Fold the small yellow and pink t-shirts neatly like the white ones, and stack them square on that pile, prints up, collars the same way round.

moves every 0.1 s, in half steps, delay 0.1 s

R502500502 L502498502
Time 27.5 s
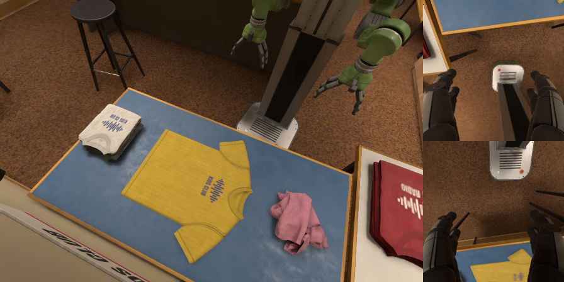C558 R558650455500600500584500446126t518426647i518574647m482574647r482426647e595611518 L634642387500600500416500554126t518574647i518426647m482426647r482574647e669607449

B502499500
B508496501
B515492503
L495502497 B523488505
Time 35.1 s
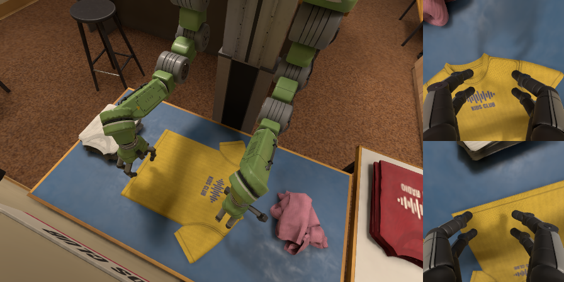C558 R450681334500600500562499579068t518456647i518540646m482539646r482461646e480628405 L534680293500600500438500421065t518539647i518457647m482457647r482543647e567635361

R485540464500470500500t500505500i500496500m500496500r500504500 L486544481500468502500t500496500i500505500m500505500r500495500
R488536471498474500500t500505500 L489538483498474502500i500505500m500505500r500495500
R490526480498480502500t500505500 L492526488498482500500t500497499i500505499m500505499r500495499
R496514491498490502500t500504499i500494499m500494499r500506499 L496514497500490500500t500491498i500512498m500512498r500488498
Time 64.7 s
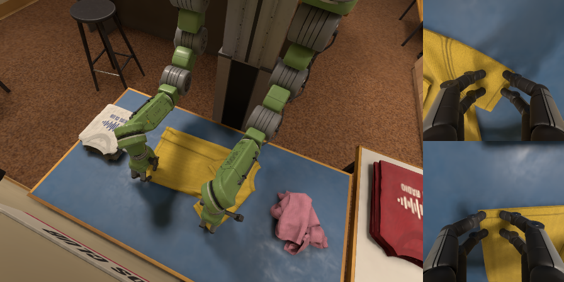C558 R455694333500600500536500593022t519480646i518518646m482518646r482482646e482643405 L518694291501600500459500409025t518522646i518481645m482480645r482520645e559641356

Ri500500501 Li500492502r500508502
Rm500500501r500499501
hold
hold
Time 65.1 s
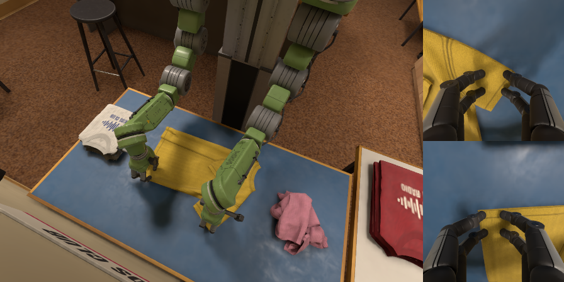C558 R455694333500600500536500593023t519480646i518519646m482519646r482481646e482643405 L518694291501600500459500409031t518524646i518477646m482477646r482523647e559641357

hold
Rr500501500
R502500502 L502502502
R502502502 L502504502
L502506502
R500502500 L500504500
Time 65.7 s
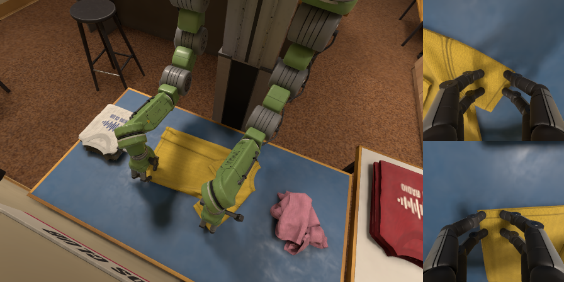C558 R455695333500600500536500593023t519480646i518519647m482519647r482482646e482643405 L518695291501600500459500409032t518524647i518476647m482476646r482524647e559641357

hold
R502502502 L502504502
hold
L502504502
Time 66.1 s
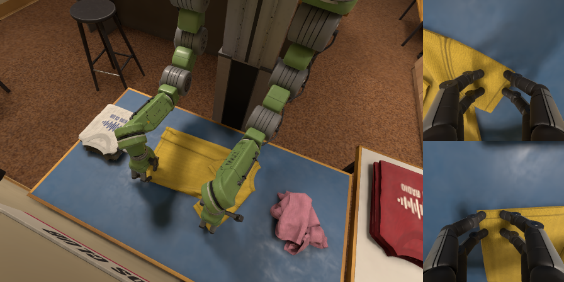C558 R455695333500600500536500593023t519480646i518519647m482519647r482482646e482643405 L518695291500600500459500409032t518524646i518476647m482476646r482524646e559641357

hold
R500500500
hold
Lm500499501
R502500502r500499500 Lt500499500i500502500m500501500r500499500
R501502504i500502500m500501500r500498500 L503506505t500494499i500509498m500508498r500492498
R501504504m500502500 L503506507t500488496i500518494m500518494r500483494
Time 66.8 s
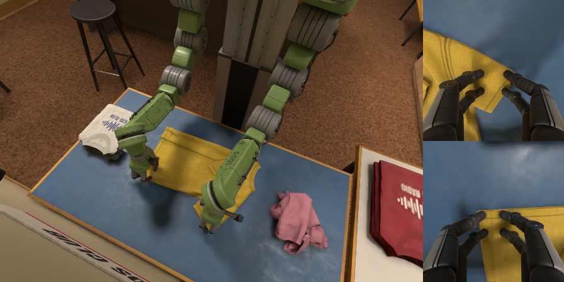C558 R455695333500600500536500593022t519480646i518518647m482519647r482482646e482643405 L518695291500600500459500409032t518524646i518476647m482476647r482524646e559641356

R503502505r500498500 L505504507t500481493i500527489m500527489r500473489
R503502507i500499500m500499500r500501500 L503504507t500481492i500526488m500526488r500474488
R503504507t500504499i500494498m500493498r500506498 L503502507t500488496i500515494m500515494r500485494
R503504507t500509497i500486495m500486495r500514495 L503502507t500493499i500509498m500511497r500489497
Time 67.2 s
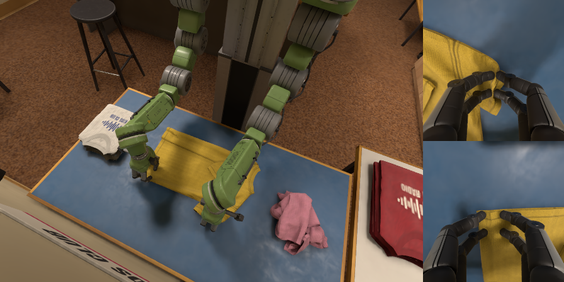C558 R456695334500600500536500593023t519480646i518519646m482519646r482481646e482643406 L519696292501600500459500409000t518510642i518494640m482492641r482508641e559642357

R503504507t500516494i500478491m500478491r500522491 L503504507t500495499i500507498m500509498r500491498
R503502507t500520491i500472485m500472485r500528486 L503506507t500493498i500509497m500511496r500489496
R503500505t500515494i500480490m500479489r500521490 L503506507t500494498i500507498m500509497r500491497
R503502505 L505506507t500491497i500511496m500513495r500487495
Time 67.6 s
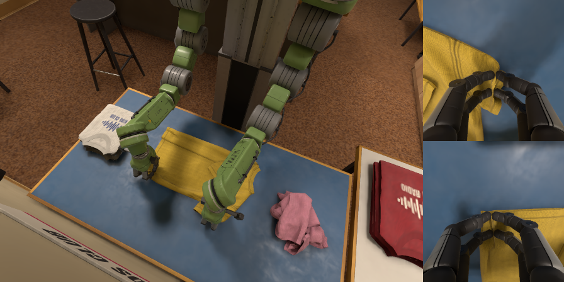C558 R456696335500600500536500593000t519490643i518505641m482507642r482492642e483644407 L519696293500600499459500409000t518510643i518494642m482492643r482508643e559642358

R503504505i500482491 L505506507
R503504507t500517492i500477487m500473486r500526486 L504506509t500486494i500517491m500520490r500480490
R503504507t500517491m500473485 L504508509t500485493i500519490m500521489r500479489
R503504507t500519490i500475485m500471483r500528483 L505506507t500480490i500525485m500527484r500472484
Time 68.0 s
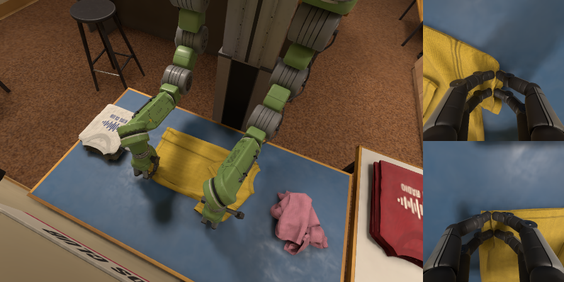C558 R456696336500600500536500593000t519490644i518505642m482508643r482492643e483644408 L519696293500600499459500409000t518510644i518495643m482492644r482508643e560643359

R503506507t500520490i500474484m500470482r500530482 L505506507t500479488i500527483m500529482r500471482
R503506507 L505508507r500470482
R502506509t500520489m500470481 L504508509m500530482
Ri500473483
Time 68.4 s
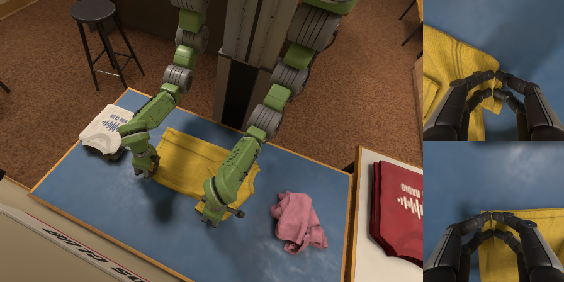C558 R457696336499600500536500593000t519491644i518505642m482507644r482492644e483644408 L520696294500600499459500409000t518509644i518494643m482492643r482508643e560643359

R503504507
L503506505
hold
hold
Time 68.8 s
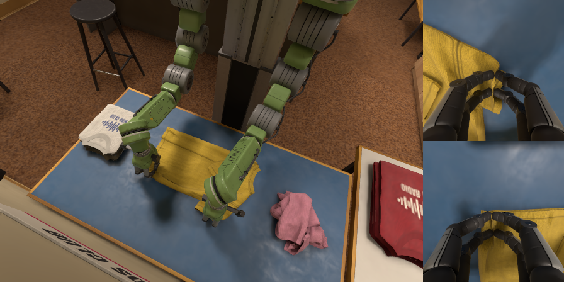C558 R457696337500600500536500593000t519491644i518505642m482507644r482492644e484645409 L520696295500600499459500409000t518509644i518494643m482492644r482508643e560643360

R502502502 L501502504
L503496505
R502498502 L503488505
R501494504 L503478507
R501492504 L504474509m500530481
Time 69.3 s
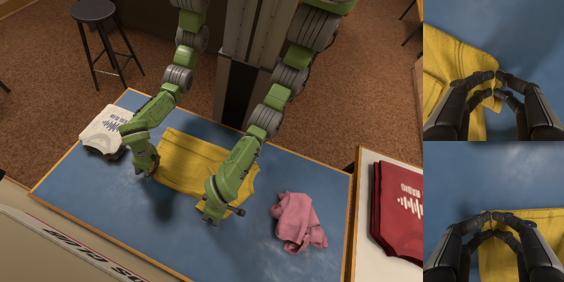C558 R457696337500600500536500593000t519491644i518505642m482507644r482492644e484644409 L520695295500600500459500409000t518509644i518494643m482492644r482507644e561643360

R502490502 L504472511t500479488
R502490502 L505472513
R501488504498500500500 L507472516500500502500
R503488507496500501500 L508470518497500504500
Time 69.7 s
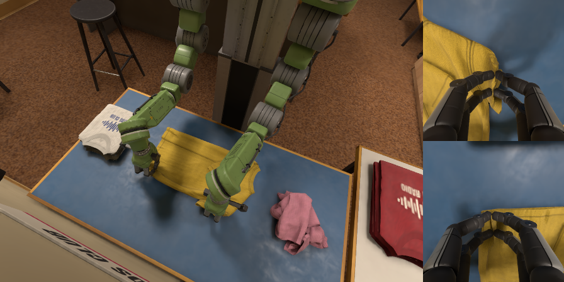C558 R457694338500600500536500593000t519491644i518505642m482507644r482492644e484644409 L521689298500600500459500409000t518509644i518494643m482492644r482507644e561642361

R503488507493500503500 L510470522495500503500
R504490509493500503500 L511470527493500503500i500528482
R504488511493500503500 L512470529493500503500
R504490511493500503500 L514472532493500503500
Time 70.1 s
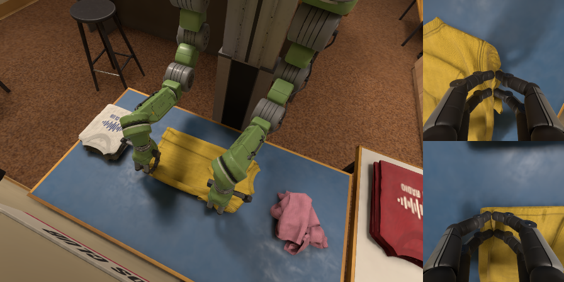C558 R457692339498600496536505593000t519491644i518505642m482507644r482492644e485645412 L523683302498600495459495409000t518509644i518494643m482492644r482507644e564643366

R504490511493500503500 L514476532494500501500
R506492511493500503500 L513480533493500503500
R505492513491500502500 L513484533493500503500
R507492514491500502500 L513486535493500503500
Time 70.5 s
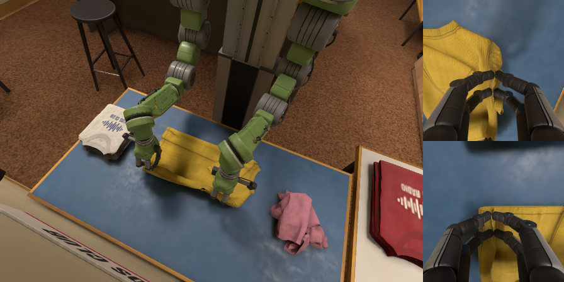C558 R458690341496599490536510593000t519490644i518505642m482507644r482492644e486646416 L526678309495599490459489409000t518509644i518494643m482492644r482507644e568644373

R507494516491500504500 L513488535493500503500
R505496513 L512492531493500503500
R504496511496500501500 L510496522495500503500
L505498513
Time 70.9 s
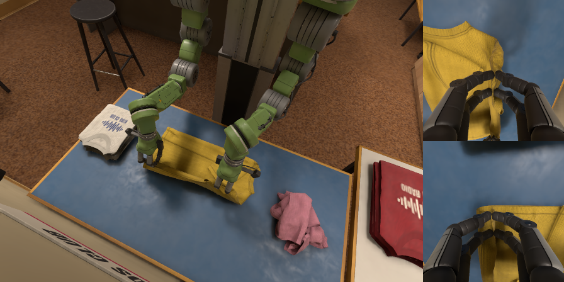C558 R459689343494599485536516592000t519490644i518505642m482507644r482492644e488648422 L528676315493599485459483410000t518509644i518494643m482492644r482508644e572646381

R502500502
hold
hold
hold
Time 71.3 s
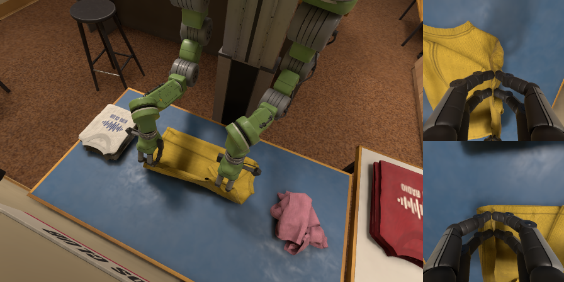C558 R459689343494599484536517592000t519490644i518505642m482507644r482492644e489648423 L528676316493599485459483410000t518509644i518494643m482492644r482508644e573646383

R504494509498502502500e505492513 L504498509498500500500
R507492516493502503500e509496524 L508500518496500501500e505496507
R512488523491502504500 L513504527491500504500
R514490530489502506500 L515508534489500506500
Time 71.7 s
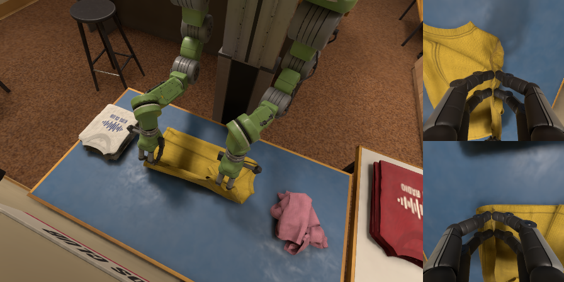C558 R460688345493598482536520591000t519490644i518505642m482507644r482492644e490647426 L529676318492598483460481410000t518509644i518494643m482492644r482508644e575646384

R514488530489502506500 L515506534487500505500
R514494532489502504500 L516508532489500506500
R514496530489500506500 L514512532489500506500
R514500530487500505500 L514514530489500504500
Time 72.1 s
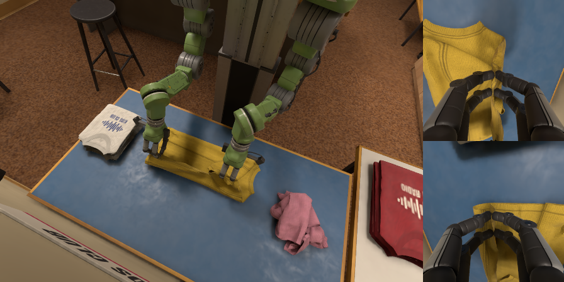C558 R463686351489596474537529589000t519490644i518505642m482507644r482492644e493650436 L532678325488596474461471413000t518509644i518494643m482492644r482508644e581651394

R514502532487500503500 L514516530489500504500
R514504532489500504500 L512520529489500506500
R512508531489500506500 L510524529489500506500
R512510531489500506500t500521489 L511524527489500506500
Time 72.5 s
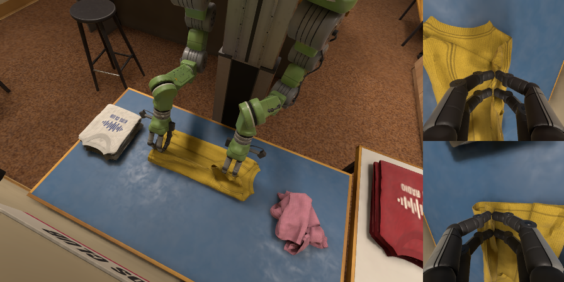C558 R466686357486593465535538586000t519490644i518504642m482507644r482492644e498651447 L535681330485593466462463415000t518509644i518494643m482492644r482508644e589654404

R514512530489500504500 L511526527489500506500
R513514527489500504500r500531481 L512526523491500504500
R511516527491500504500 L508528520491500504500
R511518527491500504500i500472483m500469481 L508528518491500504500
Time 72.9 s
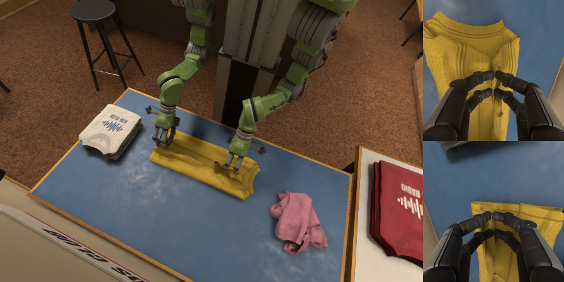C558 R468689363483589458534546582000t519491644i518505642m482507644r482492644e501651460 L537687335482589459463455418000t518509644i518494643m482492644r482508644e598654412

R510518520493500503500 L507524514493500505500
R507514514495500503500 L504518509495500503500
R503508507 L501510504
R500502502498500500500t500522488i500472482m500469480r500532480
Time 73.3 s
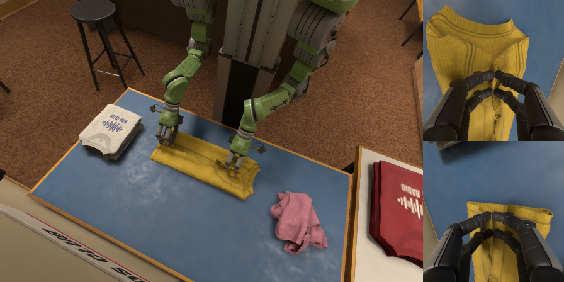C558 R470692367480587454533550580000t519490645i518504643m482507644r482492644e503650468 L538692338480587455465451421000t518509644i518494643m482492644r482508644e605654417

L500500500
L500500500498500500500
hold
hold
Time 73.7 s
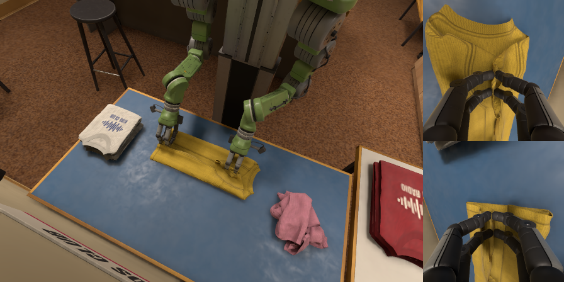C558 R470693367481586454533550580000t519490645i518504643m482507644r482492644e504650469 L538692338480587454464450421000t518509644i518494643m482492644r482508644e605653418

hold
hold
hold
L500502500
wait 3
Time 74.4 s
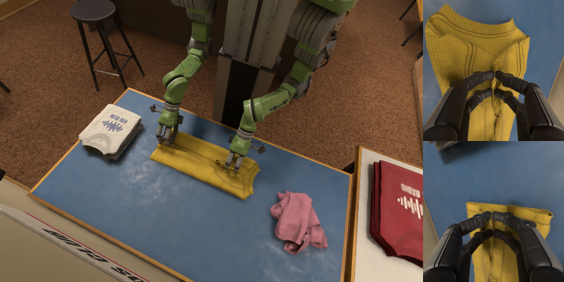C558 R470692367481586454533550580000t519490645i518504643m482507644r482492645e504650469 L538692338480587454464450421000t518509644i518494643m482492644r482508644e605653418

Rt500521488i500473483m500470481r500531481
Rt500520489i500474484m500471482r500530482
Rt500516492i500480489m500477487r500524487 Lt500483491i500523487m500525486r500475486
Rt500513494i500484492m500481490r500520490 Lt500486493i500519490m500521489r500479489
Rt500511495i500486494m500483492r500518492 L500498500t500487494i500517491m500519490r500481490
Rt500505498i500495498m500493497r500509497 Lt500494498i500507497m500509496r500491496
R502498502t500496501i500508502m500506501r500496501 L502498502t500505501i500493502m500496501r500505501
Rt500493501i500513503m500510502r500491502 L502496502t500508502i500489503m500491502r500509502
R502496502502500500500t500492501i500515503m500512502r500489502 L502496502502502500500t500511502i500486503m500488502r500512502
R500496502t500493501r500491501 L500496502i500490502r500510502
R502492502504500499500i500506501m500506501r500494501 L501492504504500499500i500494501m500494501
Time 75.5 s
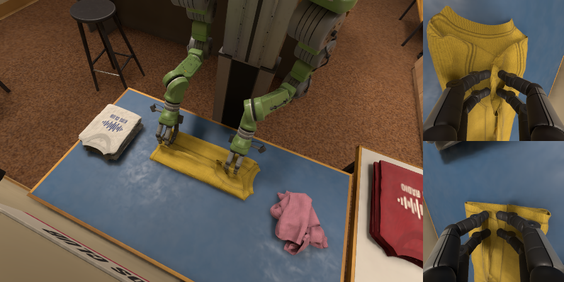C558 R470692367481587454533550580015t519484646i518515646m482515646r482485646e504650469 L538691338479587455464450421015t518516646i518485646m482485646r482515645e605653418

R503486505507500497500t500498500m500503500r500497500 L503484507507500497500
R504478509509500496500t500497500i500503500m500503500r500497500 L506478509509500496500t500502500i500497500m500497500r500503500
R504472511509500496500 L507474514509500496500m500498500r500502500
R506472511509500496500i500502500m500502500r500498500 L507474516509500496500t500502500i500498500m500498500r500502500
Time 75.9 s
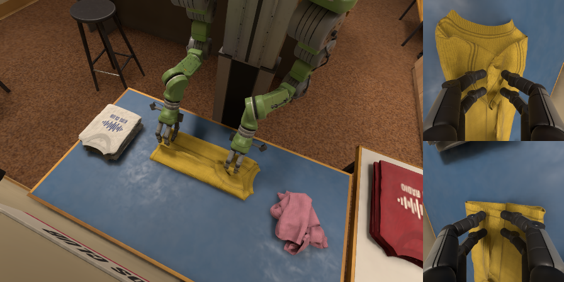C558 R470689368482589458534546582025t519479646i518521647m482521647r482479647e503649467 L539688339481589459463454419025t518521647i518479647m482479647r482521647e604653417

R504476509507500497500 L503478513507500497500
R503484505504500499500i500501500r500499500 L503484507505500497500
R502494502502500498500
hold
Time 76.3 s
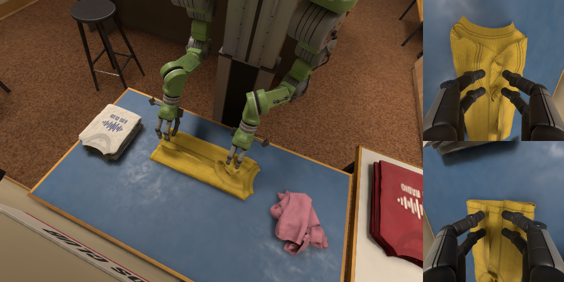C558 R471684370484591462535541584029t519477647i518522646m482523647r482478647e503648465 L540684342483591463462459417029t518523647i518478647m482477646r482523647e603652416

hold
hold
R495486503502500498500t500498500i500502500m500502500r500498500 L498490502502504498500t500501500i500498500m500499500r500501500
R488472508507502497500t500497500m500503500r500497500 L496480501507508495500t500503500i500497500m500497500r500503500
